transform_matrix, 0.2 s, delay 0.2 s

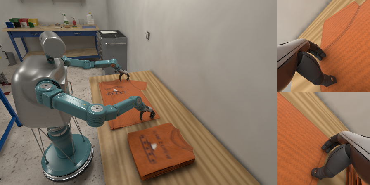R 680 -295 821, 1 0 -100, 100 0 1, 62, tips 15 8 124, 21 85 125, 4 85 125. L 669 313 821, 0 1 -100, -100 0 0, 62, tips 15 -8 124, 21 -85 125, 4 -85 125. Base. Camera 327 -970 1566, 31 76 -56, 94 -34 6
right matrix: -0.003 1.000 0.007 0.680 1.000 0.003 -0.001 -0.295 -0.001 0.007 -1.000 0.821; gripper: 0.062; thumb: 0.015 0.008 0.124; index: 0.021 0.085 0.125; middle: 0.004 0.085 0.125
left matrix: 0.003 -1.000 0.001 0.669 -1.000 -0.003 0.006 0.313 -0.006 -0.001 -1.000 0.821; gripper: 0.062; thumb: 0.015 -0.008 0.124; index: 0.021 -0.085 0.125; middle: 0.004 -0.085 0.125
base: 0.000 0.000 0.000

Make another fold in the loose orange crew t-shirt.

right matrix: -0.002 1.000 0.007 0.680 1.000 0.002 -0.001 -0.295 -0.001 0.007 -1.000 0.817; index: 0.021 0.086 0.125; middle: 0.004 0.084 0.126
left matrix: 0.004 -1.000 0.001 0.669 -1.000 -0.004 0.005 0.313 -0.005 -0.002 -1.000 0.816; index: 0.021 -0.086 0.125; middle: 0.004 -0.086 0.125
